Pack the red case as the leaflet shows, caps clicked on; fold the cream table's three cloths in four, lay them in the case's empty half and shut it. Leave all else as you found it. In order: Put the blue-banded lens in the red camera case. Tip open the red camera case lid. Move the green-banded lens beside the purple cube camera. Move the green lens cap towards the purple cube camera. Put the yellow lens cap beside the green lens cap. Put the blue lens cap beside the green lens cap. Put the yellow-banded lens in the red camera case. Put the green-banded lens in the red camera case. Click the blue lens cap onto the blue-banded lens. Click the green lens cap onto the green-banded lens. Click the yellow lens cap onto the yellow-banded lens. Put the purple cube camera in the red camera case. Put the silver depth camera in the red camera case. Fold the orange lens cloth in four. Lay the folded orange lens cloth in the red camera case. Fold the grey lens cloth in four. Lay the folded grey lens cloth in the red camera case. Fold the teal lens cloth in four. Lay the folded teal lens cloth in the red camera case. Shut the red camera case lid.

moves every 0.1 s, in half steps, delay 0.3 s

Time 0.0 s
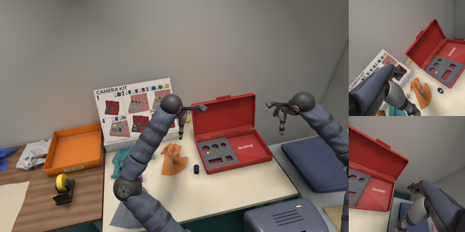C540 R603670435500600500513500599096t515488623i521606624m504606625r487607622l472604602e648667365 L497658423500600500488500401096t515512623i521394624m504394625r487393622l472396602e450661355

hold
R500496500 L500496500
R500488500e500488500 L500488500e500488500
R499478498e500478500 L500478500e499478498
R499466498e502468499 L501468497e500468500
R500458500e498460501 L501458497e501460502
R500448500e497452499 L500448500e503452501
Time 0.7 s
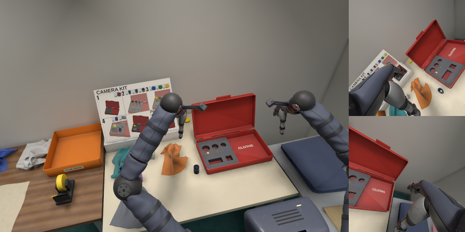C540 R603668435500600500512500599096t515488623i521606624m504606625r487607622l472604602e648665365 L497656424500600500488500401096t515512623i521394624m504394625r487393622l472396602e450658355

R502448499e497452499 L500448500e504452500
R502454499e499456498 L500454500e503456501
R500460500e500458500 L500458500e500458500
R500460500e500458500 L500458500e500458500
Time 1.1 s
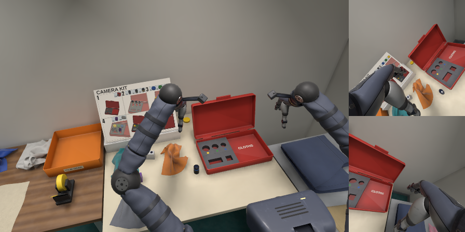C540 R603657435500600500513500599096t515488623i521606624m504606625r487607622l472604602e647655364 L497646423500600500488500401096t515512623i521394624m504394625r487393622l472396602e451648355

R500460500e500460500 L500460500e500460500
R500458500e500460500 L502460499e500460500
R500458500e500458500 L502458499e500458500
R500460500e503460501 L500460500e498460501
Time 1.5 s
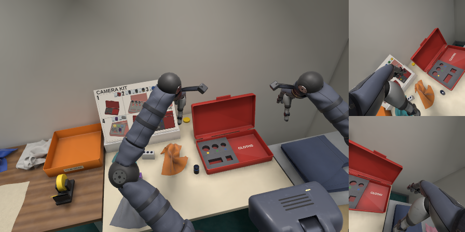C540 R603648435500600500513500599096t515488623i521606624m504606625r487607622l472604602e647646364 L497637423500600500488500401096t515512623i521394624m504394625r487393622l472396602e451640355

R500456500e500458500 L500456500e500458500
R500458500e500458500 L500458500e499458498
R499458498e500458500 L500458500e500458500
R502460499e502460499 L499460498e500460500
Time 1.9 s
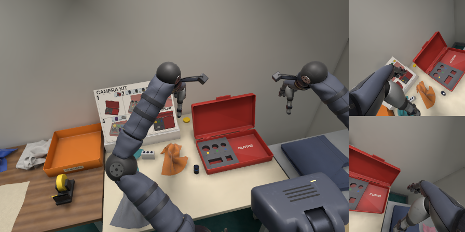C540 R603641435500600500512500599096t515488623i521606624m504606625r487607622l472604602e647639364 L497629423500600500488500401096t515512623i521394624m504394625r487393622l472396602e451633355

R502462499e502462499 L500462500e500462500
R500462500e500462500 L500462500e500462500
R500462500e500462500 L502460499e500460500
R500462500e500462500 L502462499e500460500
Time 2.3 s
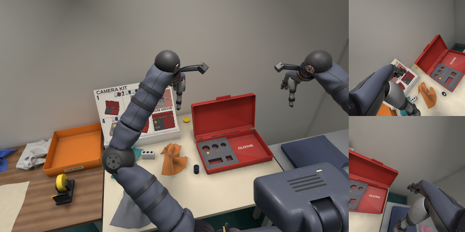C540 R603631435500600500513500599096t515488623i521606624m504606625r487607622l472604602e647628364 L497619423500600500488500401096t515512623i521394624m504394625r487393622l472396602e451622355

R500464500e503464501 L500464500e497464499
R500472500e507468501 L500472500e493466499
R500484500e507478501 L500484500e493478499
R500494500e503492501
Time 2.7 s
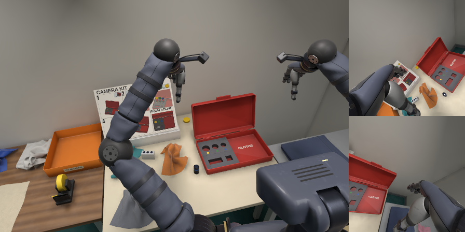C540 R603623435500600500512500599096t515488623i521606624m504606625r487607622l472604602e647622364 L497612423500600500488500401096t515512623i521394624m504394625r487393622l472396602e451615355

hold
R500498500 L500498500
hold
hold
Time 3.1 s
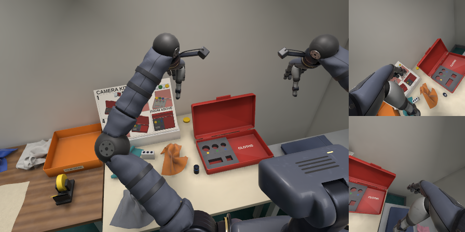C540 R603621435500600500513500599096t515488623i521606624m504606625r487607622l472604602e648617365 L497609424500600500488500401096t515512623i521394624m504394625r487393622l472396602e450611355

B500500501
B500500507
B500500517
B500500529
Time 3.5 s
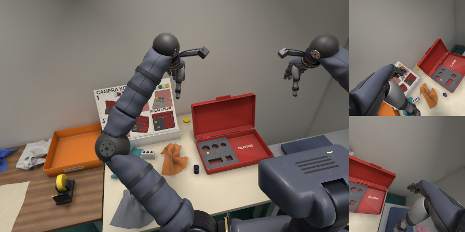C540 R603620435500600500512500599096t515488623i521606624m504606625r487607622l472604602e648617365 L497609423500600500488500401096t515512623i521394624m504394625r487393622l472396602e450611355

R495498498 L495500498 B500500539
L494500497 B500500549
R496498500 B500500557
B500500564
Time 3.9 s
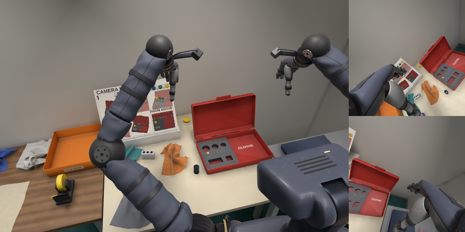C540 R591620438500600500505500600096t515488623i521606624m504606625r487607622l472604602e642617371 L487609418500600500495500400096t515512623i521394624m504394625r487393622l472396602e445611346

L499498498 B500500569
R499500498 B500500574
B500500578
L499500498 B500500580
